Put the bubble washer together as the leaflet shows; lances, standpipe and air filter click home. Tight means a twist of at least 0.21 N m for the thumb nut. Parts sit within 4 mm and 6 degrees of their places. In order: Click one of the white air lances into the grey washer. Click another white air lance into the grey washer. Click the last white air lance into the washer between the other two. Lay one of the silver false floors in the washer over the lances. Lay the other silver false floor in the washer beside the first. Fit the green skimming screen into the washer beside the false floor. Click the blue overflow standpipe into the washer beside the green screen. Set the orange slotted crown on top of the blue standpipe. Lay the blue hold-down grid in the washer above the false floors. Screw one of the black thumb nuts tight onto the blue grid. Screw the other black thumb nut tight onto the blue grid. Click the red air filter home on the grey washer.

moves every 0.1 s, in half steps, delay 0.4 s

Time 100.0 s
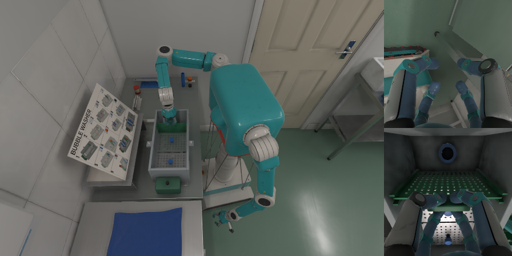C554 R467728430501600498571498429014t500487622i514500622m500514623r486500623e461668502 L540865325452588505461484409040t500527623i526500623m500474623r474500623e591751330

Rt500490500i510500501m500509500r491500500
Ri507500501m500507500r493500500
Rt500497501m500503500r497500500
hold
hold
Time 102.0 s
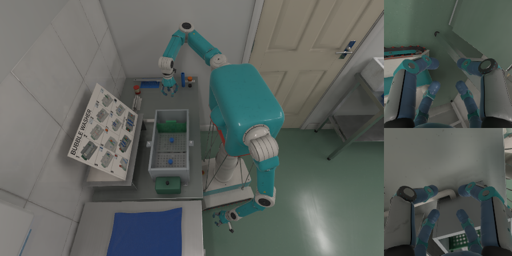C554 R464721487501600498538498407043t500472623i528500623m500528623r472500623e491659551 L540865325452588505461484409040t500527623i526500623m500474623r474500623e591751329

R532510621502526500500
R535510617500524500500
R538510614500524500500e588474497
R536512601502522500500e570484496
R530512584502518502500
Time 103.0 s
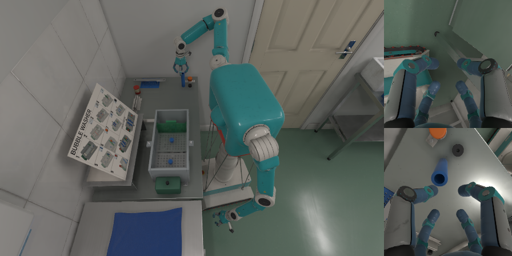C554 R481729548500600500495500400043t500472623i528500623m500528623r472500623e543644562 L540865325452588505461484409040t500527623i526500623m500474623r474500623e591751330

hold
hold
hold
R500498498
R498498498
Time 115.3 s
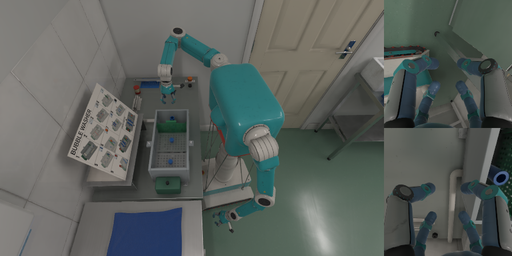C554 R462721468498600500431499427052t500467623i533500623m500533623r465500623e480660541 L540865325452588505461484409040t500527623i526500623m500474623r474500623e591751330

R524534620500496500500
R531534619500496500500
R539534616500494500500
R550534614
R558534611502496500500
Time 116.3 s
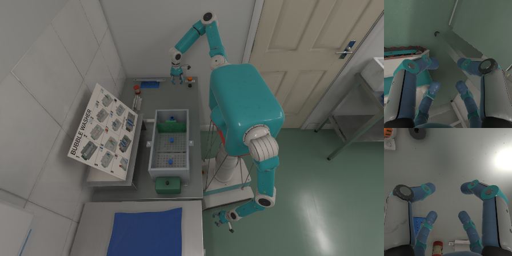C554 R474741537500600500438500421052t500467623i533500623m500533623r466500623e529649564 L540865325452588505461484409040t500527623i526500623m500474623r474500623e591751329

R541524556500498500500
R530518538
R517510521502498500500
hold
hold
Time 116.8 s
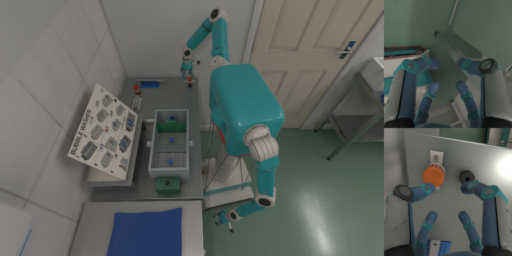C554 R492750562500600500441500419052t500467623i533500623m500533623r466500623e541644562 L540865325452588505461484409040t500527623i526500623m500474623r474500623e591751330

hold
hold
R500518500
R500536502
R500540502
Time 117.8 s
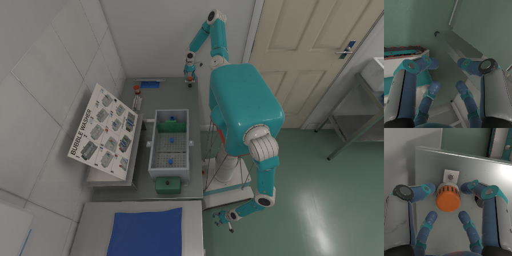C554 R496759567500600500443500418052t500467623i533500623m500533623r466500623e538646564 L540865325452588505461484409040t500527623i526500623m500474623r474500623e591751330

Rt500509500i492500500m500492500r509500500
R500496498498500500500t500512500i488500500m500488500r512500500
Rt500505500i496500500m500496500r504500500
Rt500510496i485500495m500486495r515500495
Rt500520490i472500485m500472485r528500485
Rt500524487i467500480m500467480r534500480
R500492500t500525485i466500477m500465477r536500476
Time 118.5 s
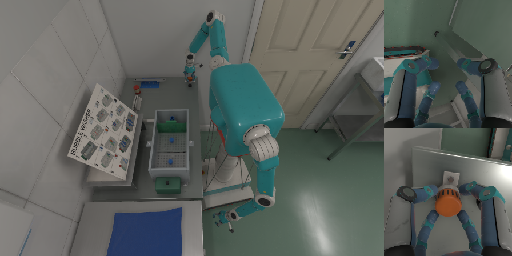C554 R496761567500600500443500418041t500474623i528500623m500528623r472500623e536648564 L540865325452588505461484409040t500527623i526500623m500474623r474500623e591751330

R495466495500498500500i467500478m500465477
R484436485500494500500t500524486i468500479r535500477
R458424460500484500500t500525485i466500477m500464476r536500475
R431430438500476500500i467500478r536500476
R414446421500470500500i466500477r536500475
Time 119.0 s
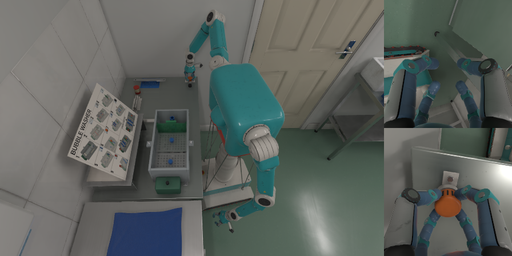C554 R496761567500600499442500418030t500479622i521500621m500523622r477500622e536647564 L540865325452588505461484409040t500527623i526500623m500474623r474500623e591751330

R409458412500466500500
R412462406500464500500
R415462403500464500500t500524486i467500478r536500476
R422462398500464500500
R429462393500462500500
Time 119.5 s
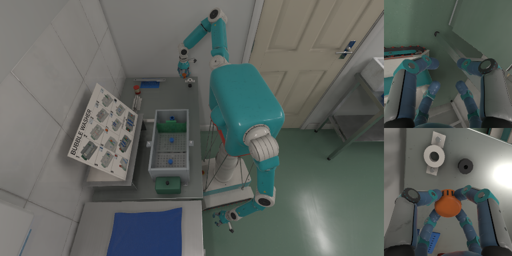C554 R482744555500600500457500410030t500479622i521500621m500523622r477500622e538646563 L540865325452588505461484409040t500527623i526500623m500474623r474500623e591751330

R442460387500460502500
R455458381500460502500
R470458377500460500500i468501479m499465477e415516465
R482460375500460500500e413508453
R499460374500460500500
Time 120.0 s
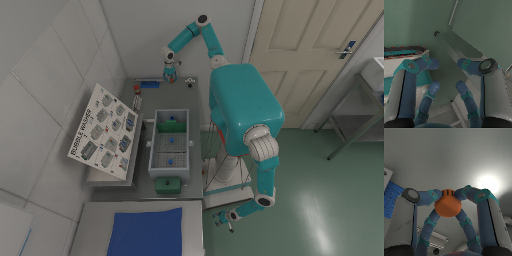C554 R459735528501600500489500401030t500479622i521500621m500523622r477500622e516654563 L540865325452588505461484409040t500527623i526500623m500474623r474500623e591751330

R513460372500460500500
R523462374498462500500
R531464375498464500500
R541468377500464500500
R547476380500466500500e434494408
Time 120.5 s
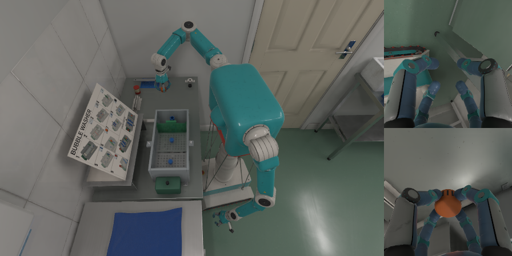C554 R452724494500600500527500404030t500479622i521500621m500523622r477500622e493659552 L540865325452588505461484409040t500527623i526500623m500474623r474500623e591751329

R545484392500470500500e446488410
R540488409500474500500e457494416
R532492430498480500500i468501479m499465477r535501476e471500434
R523494449498486500500i468501479m499465477r535501476
R513496474i468501479m499465477r535501476
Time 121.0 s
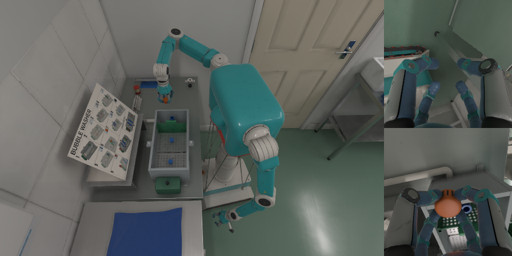C554 R460716460500600500558500418030t500479622i521500621m500523622r477500622e473659531 L540865325452588505461484409040t500527623i526500623m500474623r474500623e591751329

R505498493500498500500i468501479m499465477r536501476
Ri468501479m499465477r536501476
Ri468501479m498465477r536501476
R500500500i468501479m498465477r536501476
R500518500i468501479m498465477r536501476
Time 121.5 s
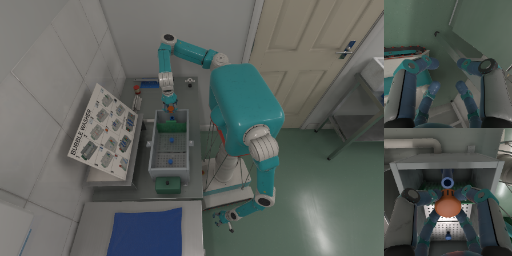C554 R467714443500600500570500429030t500479622i521500621m500523622r477500622e465658515 L540865325452588505461484409040t500527623i526500623m500474623r474500623e591751330

R500536500i468501479m498465477r536501476
R500546500i468501479m498465477r536501476
R500544500i468501479m498465477r536501476
R500534500i468501479m498465477r536501476
R500522500500498500500i468502479m498465477r536501476
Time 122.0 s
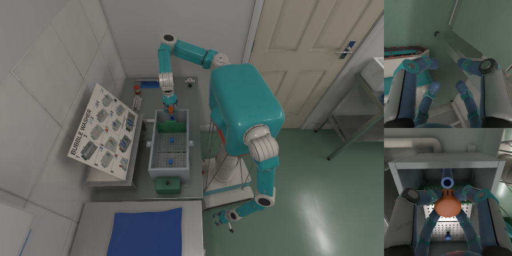C554 R467716443500600500570500429030t500479622i521500621m500523622r477500622e465659515 L540865325452588505461484409040t500527623i526500623m500474623r474500623e591751330

R500516500i468502479m498465477r536502476
R502512500i468502479m498465477r536502476
R502508500i468502479m498465477r536502476
R502506500i468502479m498465477r536502476
Ri468502479m498465477r536502476
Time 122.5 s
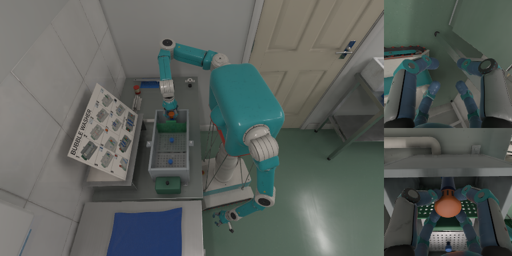C554 R467727443501600500571500429030t500479622i521500621m500523622r477500622e464665514 L540865325452588505461484409040t500527623i526500623m500474623r474500623e591751330

Ri468502479m498465476r536502475
Ri468502479m498465476r536502475
Ri468502479m498465476r536502475
R500498500i468502479m498464476r536502475
R500504500i468502479m498464476r536502475
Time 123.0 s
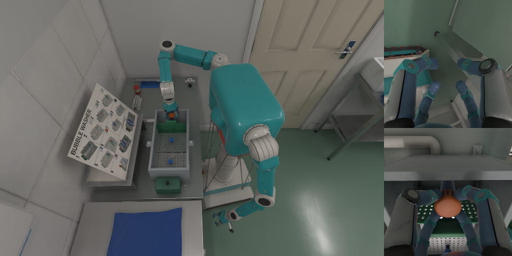C554 R467730443500600500571500430030t500479622i521500621m500523622r477500622e464666514 L540865325452588505461484409040t500527623i526500623m500474623r474500623e591751330

R500508500i468502479m498464476r536502475
R500508500i468502479m498464476r536502475
R500506500i468502479m498464476r536502475
Ri468502479m498464476r536502475
Ri468502479m498464476r536502475
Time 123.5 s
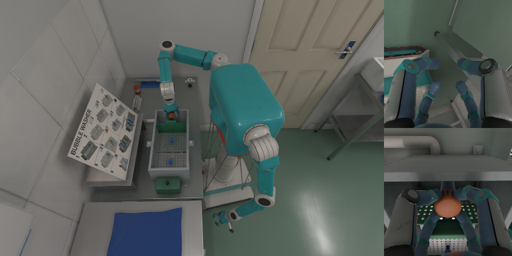C554 R467730443501600500571500430030t500479622i521500621m500523622r477500622e464667514 L540865325452588505461484409040t500527623i526500623m500474623r474500623e591751330

Ri468502479m497464476r536502475
Ri468502479m497464476r536502475
Rt500518491i474502486m498471484r529502483
R500500500t500506497i490501496m499489496r511501496
R500498500t500499500i501500500m500501500r499500500
R500496500t500498500i502500500m500502500r498500500
Rt500497500i503500500m500503500r497500500
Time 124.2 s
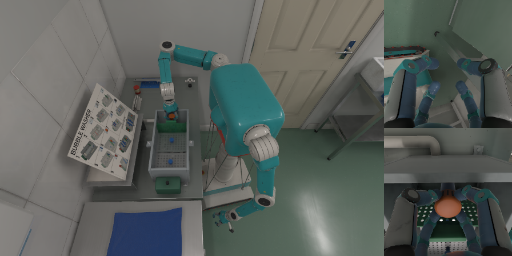C554 R467731443500600500571500430030t500479622i521500621m500523622r477500622e464668514 L540865325452588505461484409040t500527623i526500623m500474623r474500623e591751330

Rt500496500i503500500m500503500r497500500
Rt500494500i506500500m500506500r495500500
R502496500t500495501i506500501m500504501
Rt500496501m500503501r497500501
Rr498500501
hold
R500492502500502500500t500496500i504500500m500504500r496500500
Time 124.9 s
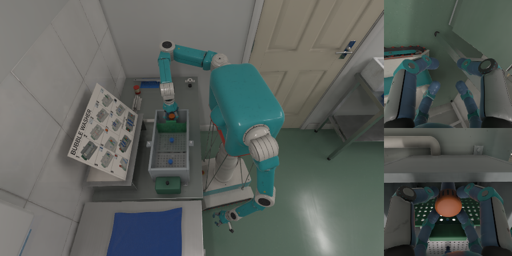C554 R467731443501600500571500430043t500472622i527500622m500529622r472500622e464667514 L540865325452588505461484409040t500527623i526500623m500474623r474500623e591751330

R496468512500504500500i504500500
R489444529500510500500
R473446564500524500500i502500500
R457462598500538500500e549470593
R450484617500544500500
R447502621500546500500
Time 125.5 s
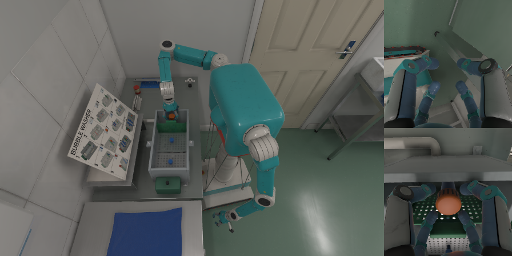C554 R467728444500600500570500428053t500467623i533500623m500533623r467500623e464666515 L540865325452588505461484409040t500527623i526500623m500474623r474500623e591751330

R447518619500546500500
R447528619500546500500
R447534619500546500500
R448536617500546500500e549502545
R448536617500546500500e541498533
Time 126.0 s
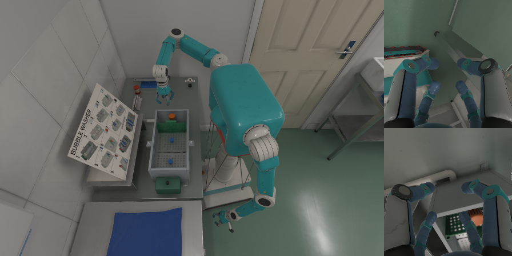C554 R457720466500600500547500411055t500466623i534500623m500535623r466500623e477660538 L540865325452588505461484409040t500527623i526500623m500474623r474500623e591751329

R448536617500544500500
R447536619502544500500
R447538619502546502500
R448538617500546502500
R448536617500544500500
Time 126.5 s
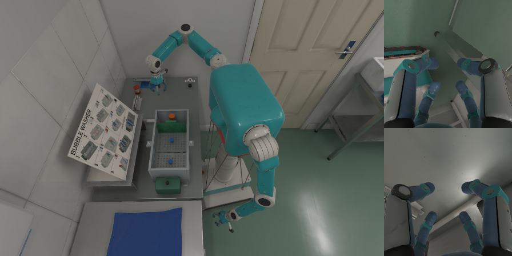C554 R442730502501600499501499400055t500466623i534500623m500535623r466500623e491661552 L540865325452588505461484409040t500527623i526500623m500474623r474500623e591751330

R448536617500544500500
R450536615502544502500
R454534604502540502500e469536481
R461530587500534500500e462536471
R468524568500526500500
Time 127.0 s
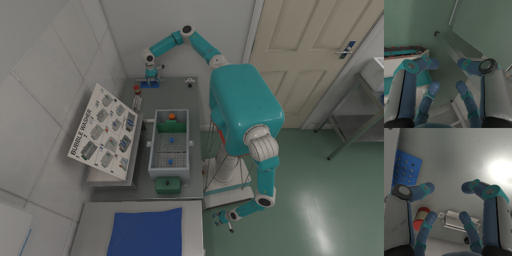C554 R430740531500600499463499407055t500466623i534500623m500535623r466500623e494666555 L540865325452588505461484409040t500527623i526500623m500474623r474500623e591751329

R478516549502518500500
R489506529502510502500
hold
hold
R500498500
